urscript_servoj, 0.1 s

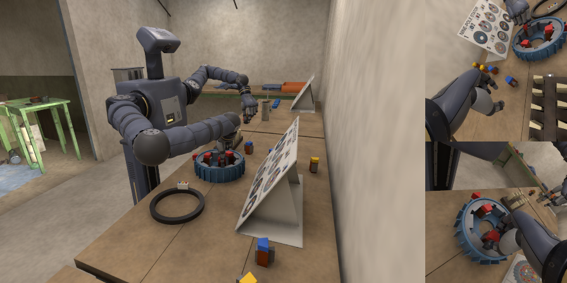R joints 83 34 -89 111 116 -64 -57, 363 -11 94, -3 5 -100, -58 81 6, 11, tips 15 29 124, 15 64 126, 7 45 62, -10 43 56, -22 42 51. L joints 49 111 -50 131 119 -48 -31, 352 347 168, 1 0 -100, -69 72 -1, 18, tips 15 -24 124, 15 -70 125, 7 -43 74, -10 -40 66, -21 -39 59. Torso joints 623. Base. Camera 741 -792 505, -44 82 -36, 89 46 -4
servoj([1.4455, 0.5937, -1.5517, 1.9367, 2.0221, -1.1209, -0.9892]) # right
rq_move(227) # right
set_thumb([0.015, 0.029, 0.124]) # right
set_index([0.015, 0.064, 0.126]) # right
set_middle([0.007, 0.045, 0.062]) # right
set_ring([-0.010, 0.043, 0.056]) # right
set_little([-0.022, 0.042, 0.051]) # right
servoj([0.8554, 1.9427, -0.8725, 2.2792, 2.0852, -0.8375, -0.5398]) # left
rq_move(208) # left
set_thumb([0.015, -0.024, 0.124]) # left
set_index([0.015, -0.070, 0.125]) # left
set_middle([0.007, -0.043, 0.074]) # left
set_ring([-0.010, -0.040, 0.066]) # left
set_little([-0.021, -0.039, 0.059]) # left
set_torso([0.623])
set_base([0.000, 0.000, 0.0000])

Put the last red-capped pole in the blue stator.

servoj([1.4243, 0.5922, -1.5612, 1.9320, 2.0013, -1.1101, -0.9994]) # right
rq_move(255) # right
set_thumb([0.016, 0.048, 0.118]) # right
set_index([0.019, 0.042, 0.118]) # right
set_middle([0.007, 0.044, 0.063]) # right
set_ring([-0.011, 0.043, 0.056]) # right
set_little([-0.021, 0.041, 0.051]) # right
servoj([0.8561, 1.9440, -0.8739, 2.2798, 2.0861, -0.8366, -0.5413]) # left
rq_move(207) # left
set_ring([-0.010, -0.040, 0.065]) # left
set_little([-0.022, -0.040, 0.058]) # left
set_base([0.000, 0.000, 0.0002])
